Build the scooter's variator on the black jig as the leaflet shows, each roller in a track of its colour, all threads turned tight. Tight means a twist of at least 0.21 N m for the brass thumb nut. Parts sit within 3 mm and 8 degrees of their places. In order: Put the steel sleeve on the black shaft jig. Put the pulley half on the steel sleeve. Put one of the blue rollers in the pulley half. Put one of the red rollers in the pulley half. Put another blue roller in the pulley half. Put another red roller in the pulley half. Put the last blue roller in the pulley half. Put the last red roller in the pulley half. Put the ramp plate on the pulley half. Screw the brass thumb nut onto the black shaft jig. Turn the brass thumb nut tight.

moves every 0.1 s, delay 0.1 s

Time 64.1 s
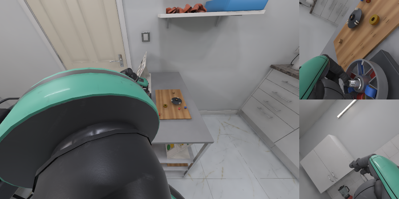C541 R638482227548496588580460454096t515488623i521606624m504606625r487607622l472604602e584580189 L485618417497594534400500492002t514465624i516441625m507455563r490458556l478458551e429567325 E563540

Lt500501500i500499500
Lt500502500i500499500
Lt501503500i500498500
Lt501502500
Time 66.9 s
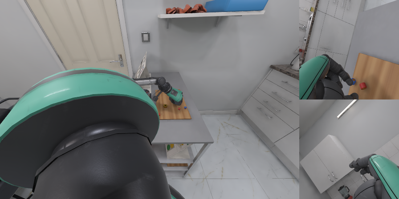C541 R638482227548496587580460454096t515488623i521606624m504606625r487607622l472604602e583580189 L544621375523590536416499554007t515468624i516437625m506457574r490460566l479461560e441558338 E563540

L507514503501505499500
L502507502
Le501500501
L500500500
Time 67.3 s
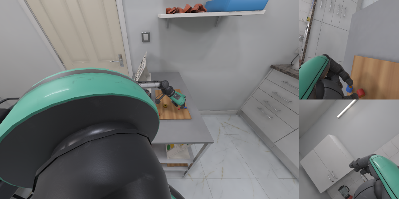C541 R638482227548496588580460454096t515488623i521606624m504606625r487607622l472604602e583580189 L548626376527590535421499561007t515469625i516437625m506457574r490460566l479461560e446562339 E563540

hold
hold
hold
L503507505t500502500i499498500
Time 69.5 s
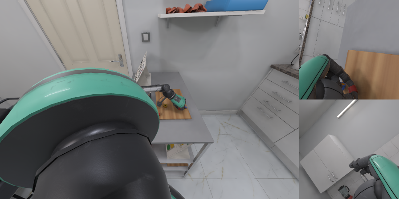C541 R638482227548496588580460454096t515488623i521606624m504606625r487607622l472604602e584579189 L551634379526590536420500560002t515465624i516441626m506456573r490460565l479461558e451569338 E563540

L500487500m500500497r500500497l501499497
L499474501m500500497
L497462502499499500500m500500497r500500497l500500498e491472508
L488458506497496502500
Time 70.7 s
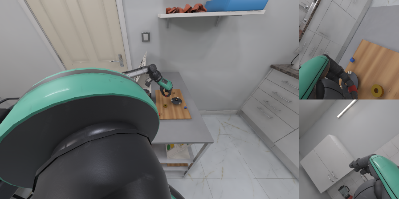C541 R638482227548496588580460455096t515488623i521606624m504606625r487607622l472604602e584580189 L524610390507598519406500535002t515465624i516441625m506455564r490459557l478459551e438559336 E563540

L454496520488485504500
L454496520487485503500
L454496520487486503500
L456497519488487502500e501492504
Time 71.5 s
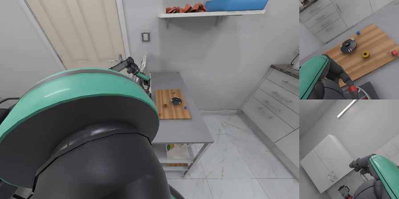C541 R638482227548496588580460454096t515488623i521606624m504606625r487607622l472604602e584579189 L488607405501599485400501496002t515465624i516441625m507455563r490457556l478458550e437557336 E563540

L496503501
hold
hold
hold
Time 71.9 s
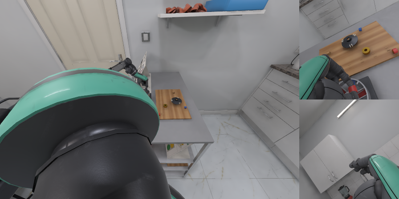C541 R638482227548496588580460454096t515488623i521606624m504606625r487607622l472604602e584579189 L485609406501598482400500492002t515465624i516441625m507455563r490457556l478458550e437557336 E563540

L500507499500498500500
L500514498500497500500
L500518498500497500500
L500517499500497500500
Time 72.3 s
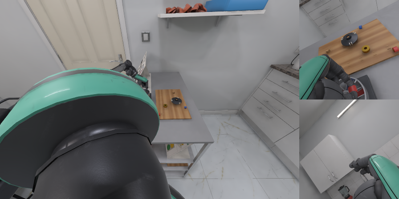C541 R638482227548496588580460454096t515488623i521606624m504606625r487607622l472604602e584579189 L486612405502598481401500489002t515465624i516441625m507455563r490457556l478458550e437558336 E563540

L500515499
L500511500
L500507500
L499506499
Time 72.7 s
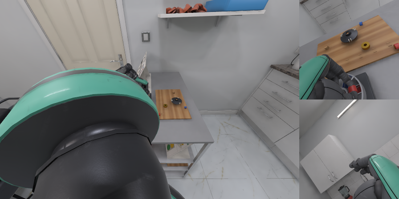C541 R638482227548496588580460454096t515488623i521606624m504606625r487607622l472604602e584579189 L486617406503598482401500487001t515465624i516441625m507455563r490457556l478458550e438560336 E563540

hold
hold
L499503499
L499500499e498496500
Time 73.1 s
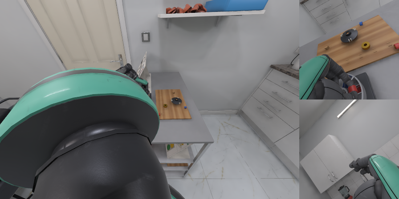C541 R638482227548496588580460454096t515488623i521606624m504606625r487607622l472604602e584579189 L486617406503598482401500487001t515465624i516441625m507455563r490457556l478458550e438560336 E563540

L499500499
hold
L499503499
L499506499
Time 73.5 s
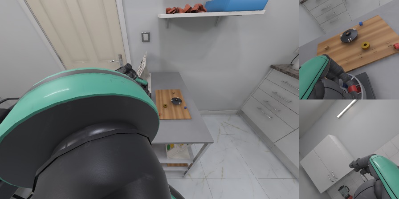C541 R638482227548496588580460454096t515488623i521606624m504606625r487607622l472604602e583580189 L486617405502598482401500487002t515465624i516441625m507455563r490457556l478458550e437559335 E563540

hold
hold
hold
L499502499t502489497
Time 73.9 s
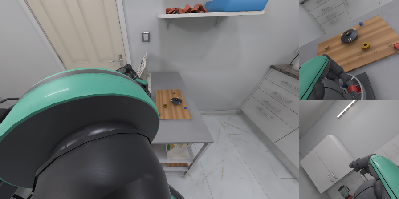C540 R638482227548496588580460454096t515488623i521606624m504606625r487607622l472604602e583580189 L486617406503598482401500487001t515465624i516441625m507455563r490457556l478458550e437560336 E563540

L500499499498501500500
L501500501494501499500
L502501502489500499500
L501499503490500499500
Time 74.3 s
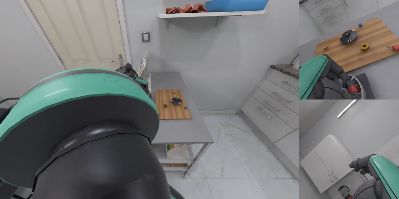C541 R638482227548496588580460454096t515488623i521606624m504606625r487607622l472604602e584580189 L486617405503597476401500488002t515465624i516442625m507455563r490457556l478458550e439559337 E563540

L500498502495500499500
hold
hold
hold
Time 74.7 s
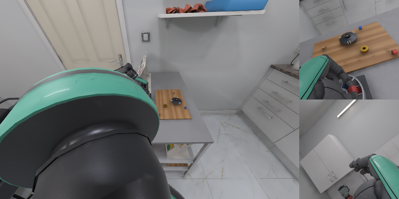C541 R638482227548496588580460454096t515488623i521606624m504606625r487607622l472604602e583580189 L486617406504595469401500487002t515466624i516442625m507455563r490457556l478458550e445557341 E563540

hold
L500501501
L500503501
L500504501
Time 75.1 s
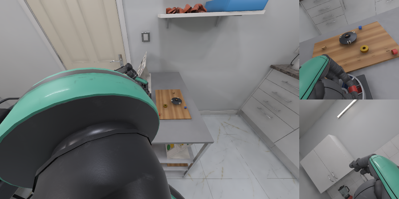C541 R638482227548496588580460454096t515488623i521606624m504606625r487607622l472604602e584580189 L486617406504595469401500487002t515466624i516442625m507455563r490457556l478458550e446557341 E563540

L500504500
hold
hold
hold
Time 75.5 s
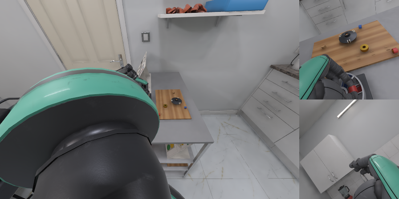C541 R638482227548496588580460454096t515488623i521606624m504606625r487607622l472604602e583580189 L486618406504595469401500487003t515466624i516441625m507455563r490457556l478458550e447558341 E563540

Lt501494498i501505498
Lt500499500i500501500
Lt500501500i500499500
Lt500502500i500499500
Lt500502500i500498500
Lt500502500
hold
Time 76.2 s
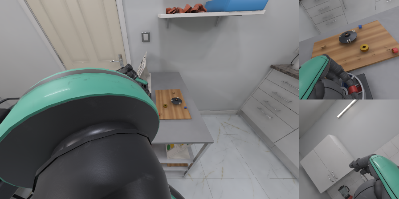C541 R638482227548496588580460454096t515488623i521606624m504606625r487607622l472604602e584580189 L486618406504595469401500487006t515468625i516440625m507455563r490457556l478458550e447558341 E563540

Lt500502500i499498500
hold
L500499500
L500494500i500498500
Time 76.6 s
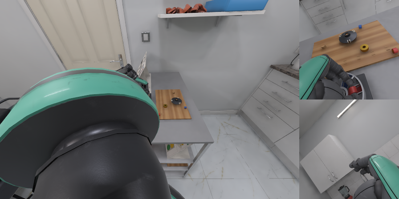C541 R638482227548496588580460454096t515488623i521606624m504606625r487607622l472604602e583580189 L486618406504595469401500487008t516469625i515438625m507455563r490457556l478458550e447558341 E563540

L500486500e494490501
L504476499499498500500
L511469497499495500500i500501500m500500501r500501501l500500501
L521471494499492500500t500499500i500501500m500501505r500502504l500501503
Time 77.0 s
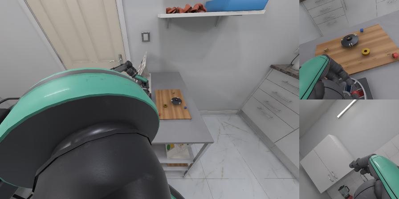C541 R638482227548496588580460454096t515488623i521606624m504606625r487607622l472604602e584580189 L487611406505595469401500485009t515470625i515437625m507455563r490457556l478458550e444554341 E563540

L533486490498487500500m500501504r500501503l501503504
L542500488498483499500m500501507r500501506l500501504
L546508488498481498500l500501502
L547510487498480498500m500499504l500500502
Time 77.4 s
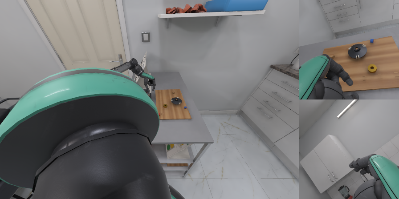C541 R638482227548496588580460454096t515488623i521606624m504606625r487607622l472604602e584580189 L502607401511594468406500466007t516469625i515437625m507457569r490459561l478460555e438556337 E563540

L547510487498480498500m500500502r500500502
L547510486498481498500m500500502r500500502l501500502
L548510486498481498500m500500502r500500502e501493503
L548510486498481498500m499500502l500500502e505486508
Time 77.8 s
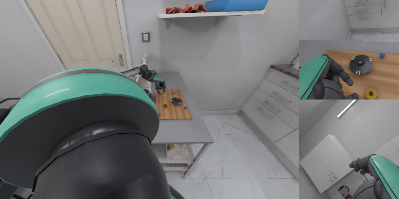C541 R638482227548496588580460454096t515488623i521606624m504606625r487607622l472604602e584580189 L522611396522593469419500441007t516469625i515438625m507457572r490459564l478461557e436559335 E563540

L547511487499480498500r500501501l500500502e509479512
L544511488499481498500m500500501
L538511489499484497500
L532510491500486498500
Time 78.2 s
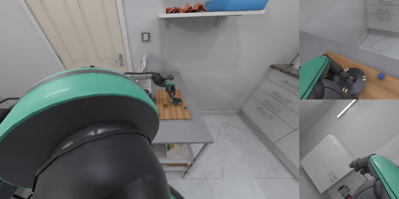C541 R638482227548496588580460454096t515488623i521606624m504606625r487607622l472604602e584579189 L542615390532591474438499422007t516469625i516438625m506457574r490460566l478461559e440550340 E563540

L527511493500486498500
L523513494500487498500
L520515493499489499500
L518515493499490499500
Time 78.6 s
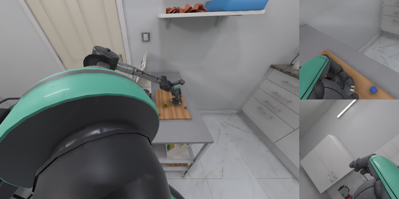C541 R638482227548496587580460454096t515488623i521606624m504606625r487607622l472604602e584579189 L553620387538590480453500412007t516469625i516438625m507457574r490460566l478461559e453536347 E563540

L513515495499490498500
L508512497500493498500
L503505499500496499500e508501502
Le504498501
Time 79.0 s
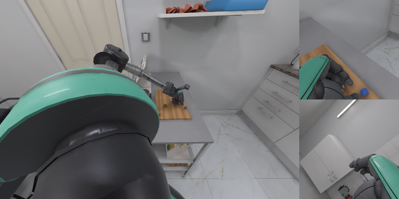C541 R638482227548496588580460454096t515488623i521606624m504606625r487607622l472604602e584579189 L559626385542589483463500407007t516469625i516438625m507457574r490460566l478461559e462535349 E563540

L500499500
hold
hold
L504503499t499503500i499497500
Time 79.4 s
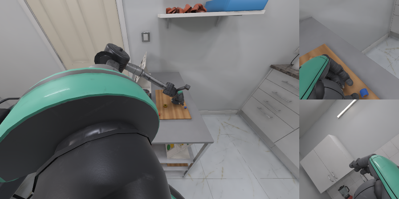C541 R638482227548496588580460454096t515488623i521606624m504606625r487607622l472604602e584580189 L559626385542589484464500407007t516469625i516438625m507457574r490460566l478461559e463535349 E563540

L508507496
L511513494
L512516494i500499500e538488502
L509515496501499500500e539486499
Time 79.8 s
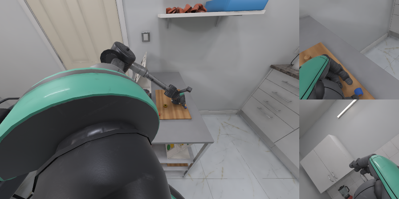C541 R638482227548496588580460454096t515488623i521606624m504606625r487607622l472604602e584580189 L562631383543589483464500407011t515472625i515435625m507456574r490460566l478461559e469534350 E563540

L504511498e530489498
L500507500
hold
hold
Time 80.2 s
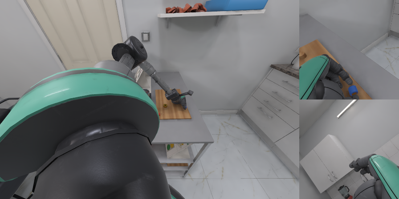C541 R638482227548496588580460454096t515488623i521606624m504606625r487607622l472604602e583579189 L564635383543589485465501406011t515472625i515435625m507456574r490460566l478461559e481530349 E563540

hold
Lt500496500i500503500
Lt500494500i500505500
Lt500494500
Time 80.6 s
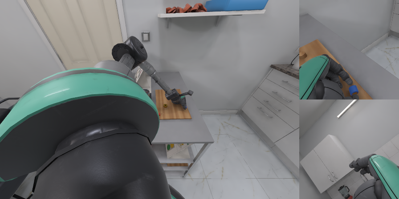C541 R638482227548496588580460454096t515488623i521606624m504606625r487607622l472604602e584579189 L564635383543589485465501406009t515470625i515436625m507456574r490460566l478461559e481530349 E563540

Lt500494500i501505500
Lt500495500i501505500
Lt500497499i500503499
Lt501493497i501507497m500500498r500499498l501500499
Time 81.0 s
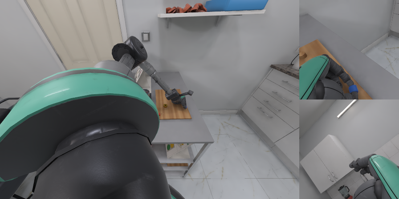C541 R638482227548496588580460454096t515488623i521606624m504606625r487607622l472604602e584579189 L564634383543589485465501406003t515466625i516440626m507456574r490460566l478461559e481530349 E563540

Lt501489496i502511496m500500497r500500497l501500497
L500498500t501488496m500500497r500500497
L500490500m500500497r500500497l501500497
L500480499i501511496m500500497r500500497e493487499
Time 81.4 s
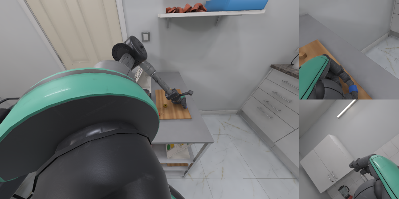C541 R638482227548496588580460454096t515488623i521606624m504606625r487607622l472604602e584579189 L564634383543589485465501406001t515465624i516441625m507456571r490460563l479461556e481529349 E563540

L499466499m500500497r500500497l500500498e485477497
L497455499m500500497r500500497l500500498e486467494
L489451499499501501500e487457489
L481450499500501502500m500500497r500499497l500499498e486451484
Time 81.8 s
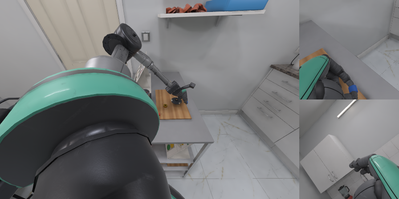C541 R638482227548496588580460454096t515488623i521606624m504606625r487607622l472604602e584580189 L563619382543589485465501406001t515465624i516441625m507456568r490460559l479460554e476521348 E563540

L471454499501501503500
L464458499501501504500m500500497l500499498
L460461499501501505500t502489497r499499499l500499499
L459462500501501505500
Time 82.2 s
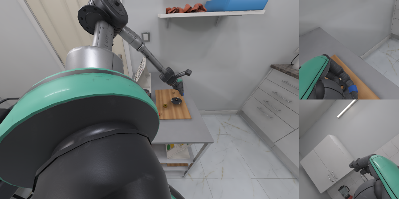C541 R638482227548496588580460454096t515488623i521606624m504606625r487607622l472604602e584580189 L549600382539591486464501407001t515465624i516441625m507456564r490459557l479459552e468501340 E563540

L459462500501501504500m500499498r499498499
L458463501501501504500
L455470505501501505500
L452480511501501506500
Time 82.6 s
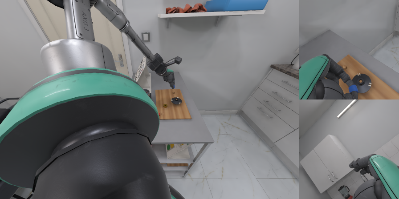C541 R638482227548496588580460454096t515488623i521606624m504606625r487607622l472604602e584580189 L532585383534593488463501407002t515465624i516441625m507455562r490457556l478459551e461485327 E563540

L452495518501501506500
L454509524501501505500
L458523527501501505500
L462530528501501505500
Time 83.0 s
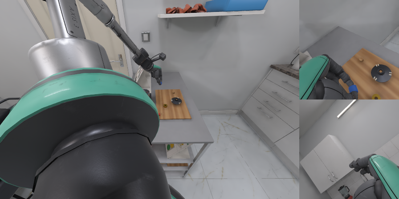C541 R638482227548496588580460454096t515488623i521606624m504606625r487607622l472604602e584580189 L512585391527596489462500407002t515465624i516441625m507455562r490457556l478459551e456482322 E563540

L465532529502501504500
L467532528502501504500
L469532526502500504500
L472531523502500504500
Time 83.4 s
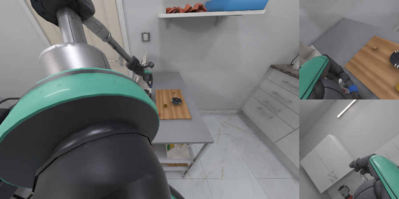C541 R638482227548496588580460455096t515488623i521606624m504606625r487607622l472604602e584579189 L497599403521597491461500408002t515465624i516441625m507455562r490457556l478459551e450493330 E563540

L481525516502500503500
L490518509
L496510503501500501500
hold
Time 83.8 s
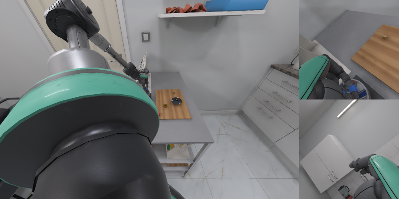C541 R638482227548496588580460455096t515488623i521606624m504606625r487607622l472604602e584579189 L490608409518598492461500408002t515465624i516441625m507455562r490457556l478459551e447503335 E563540

hold
hold
hold
hold
L501506500500498500500
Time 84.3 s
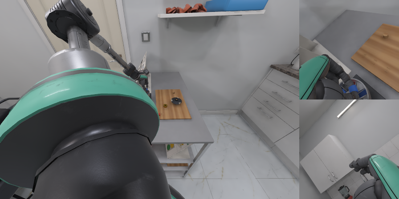C541 R638482227548496588580460454096t515488623i521606624m504606625r487607622l472604602e584579189 L490609409518598493461500408002t515465624i516441625m507455562r490457556l478459551e447504336 E563540

L501514500500497500500
L501518500500497500500
L501518500
L501516500
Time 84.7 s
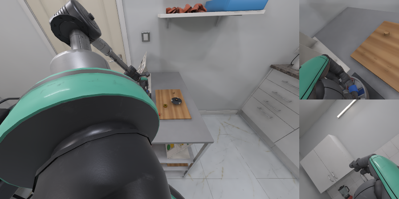C541 R638482227548496588580460454096t515488623i521606624m504606625r487607622l472604602e584579189 L490614409518598493464500407002t515465624i516441625m507455562r490457556l478459551e447507338 E563540

L500512500
L500507499
hold
hold
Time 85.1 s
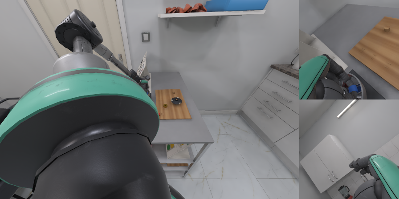C541 R638482227548496588580460454096t515488623i521606624m504606625r487607622l472604602e584579189 L491619409518598493464500407002t515465624i516441625m507455562r490457556l478459551e446512339 E563540

hold
Lt501494498i501505498
Lt501500500i500501500
Lt500501500i500499500
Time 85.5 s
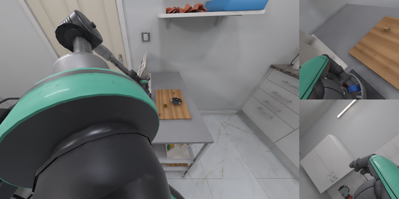C541 R638482227548496588580460454096t515488623i521606624m504606625r487607622l472604602e584579189 L490619409518598493464500407002t515465624i516441625m507455562r490457556l478459551e446512339 E563540

Lt500502500i500499500
Lt501502500i500498500
Lt501502500
Lt501502500
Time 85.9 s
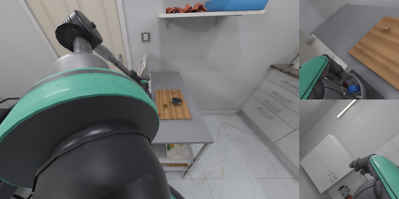C541 R638482227548496588580460454096t515488623i521606624m504606625r487607622l472604602e584579189 L491619409518598493464500407005t514466624i516438625m507455562r490457556l478459551e446512339 E563540

Li500501499
Lt501503501i500501500
Li500501500
L500494499t502503501
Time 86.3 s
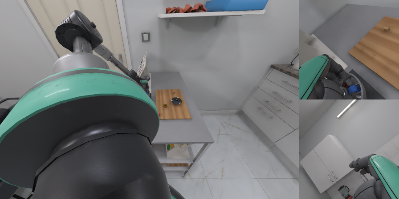C541 R638482227548496588580460454096t515488623i521606624m504606625r487607622l472604602e584579189 L491619409518598493464500407005t514467624i516438625m507455562r490457556l478459551e446512339 E563540

L500485499
L501474498500501500500
L502463496500505501500t502502500
L503467494501510502500m500500502r500501502l500501502e501478488
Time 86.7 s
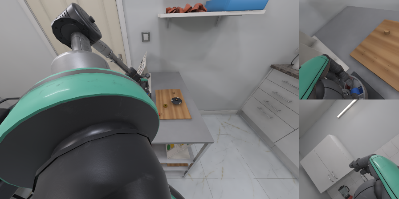C541 R638482227548496588580460454096t515488623i521606624m504606625r487607622l472604602e584579189 L491613409518598493463500407007t515469625i516438625m507455562r490457556l478459551e447507337 E563540

L505483491501516502500t499500500i500499500m500500504r501503503l500501504
L505497488501519502500t499499500m500501508r500502506l500501503
L504503488501519502500m500501505r500501504l501501505
L505504488501519502500
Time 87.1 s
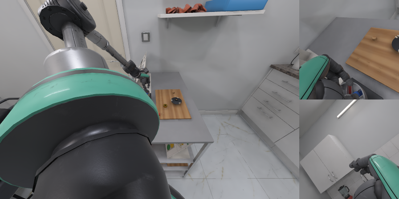C541 R638482227548496588580460454096t515488623i521606624m504606625r487607622l472604602e584579189 L492605405513599492445500416008t515470625i516438625m507456566r490460560l478460554e445502334 E563540

L505503488501519502500m499500502r500500502l501501504
L506502487502519502500r500500502l500500502
L506502487502519502500m500500502r500500502
L505503487502520501500m500500502r500500502
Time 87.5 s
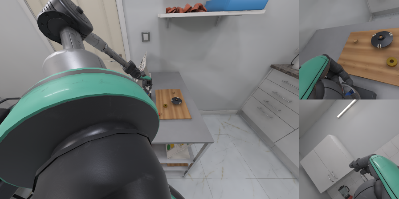C541 R638482227548496588580460454096t515488623i521606624m504606625r487607622l472604602e584579189 L494606400507599492424500435007t515469625i516437625m506456570r490460563l479461559e442504334 E563540

L505503488502520501500m500500502r500500502
L505504488502519501500m500500502
L505503487502519501500m500500502
L505503487502519501500
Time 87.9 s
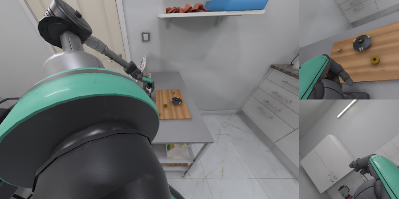C541 R638482227548496588580460454096t515488623i521606624m504606625r487607622l472604602e584579189 L496608395503600494409500459007t515469625i516437625m506456573r490460566l478461559e441507334 E563540

L506503487502519501500
L506503487502519500500
L505503487502519500500
L504503487503519500500
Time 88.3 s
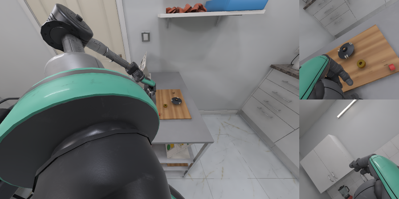C541 R638482227548496588580460454096t515488623i521606624m504606625r487607622l472604602e584579189 L498609389500600497401500486007t515469625i516437625m506456574r490460566l478461559e440509335 E563540

L505503487503519500500
L505503487502519500500
L505503487502519499500
L505503487502519499500
